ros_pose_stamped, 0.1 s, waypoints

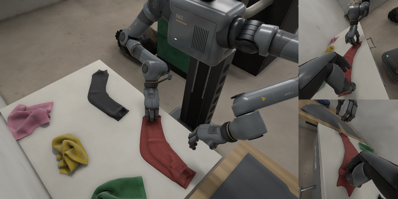R 376 28 143, 7 8 -99, 72 69 10, 0, tips 17 47 119, 25 60 123, 6 62 122, -14 61 121. L 398 307 243, 0 0 -100, -37 93 0, 43, tips 16 -17 124, 26 -76 125, 6 -77 125, -15 -77 121. Base. Camera 840 459 953, -47 -48 -74, -71 71 0
right_pose: {position: {x: 0.3763, y: 0.0281, z: 0.1432}, orientation: {x: 0.393, y: 0.918, z: 0.048, w: 0.016}}
right_gripper: {position: 0.0000}
right_thumb: {thumb_x: 0.0170, thumb_y: 0.0468, thumb_z: 0.1187}
right_index: {index_x: 0.0248, index_y: 0.0605, index_z: 0.1232}
right_middle: {middle_x: 0.0056, middle_y: 0.0616, middle_z: 0.1223}
right_ring: {ring_x: -0.0138, ring_y: 0.0611, ring_z: 0.1209}
left_pose: {position: {x: 0.3978, y: 0.3069, z: 0.2430}, orientation: {x: -0.187, y: 0.982, z: -0.002, w: 0.001}}
left_gripper: {position: 0.0429}
left_thumb: {thumb_x: 0.0163, thumb_y: -0.0171, thumb_z: 0.1237}
left_index: {index_x: 0.0262, index_y: -0.0765, index_z: 0.1247}
left_middle: {middle_x: 0.0056, middle_y: -0.0766, middle_z: 0.1247}
left_ring: {ring_x: -0.0152, ring_y: -0.0766, ring_z: 0.1215}
base: {forward: 0.0000, left: 0.0000, turn_left: 0.000}

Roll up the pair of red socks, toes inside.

right_pose: {position: {x: 0.3769, y: 0.0292, z: 0.1432}, orientation: {x: 0.394, y: 0.918, z: 0.041, w: 0.014}}
right_thumb: {thumb_x: 0.0211, thumb_y: 0.0693, thumb_z: 0.1056}
right_index: {index_x: 0.0237, index_y: 0.0431, index_z: 0.1166}
right_middle: {middle_x: 0.0056, middle_y: 0.0545, middle_z: 0.1202}
right_ring: {ring_x: -0.0139, ring_y: 0.0589, ring_z: 0.1209}
left_pose: {position: {x: 0.3985, y: 0.3073, z: 0.2427}, orientation: {x: -0.184, y: 0.983, z: -0.001, w: 0.000}}
left_gripper: {position: 0.0431}
left_thumb: {thumb_x: 0.0164, thumb_y: -0.0170, thumb_z: 0.1237}
left_index: {index_x: 0.0258, index_y: -0.0765, index_z: 0.1246}
left_middle: {middle_x: 0.0056, middle_y: -0.0774, middle_z: 0.1247}
left_ring: {ring_x: -0.0149, ring_y: -0.0768, ring_z: 0.1214}
base: {forward: 0.0003, left: 0.0000, turn_left: 0.000}
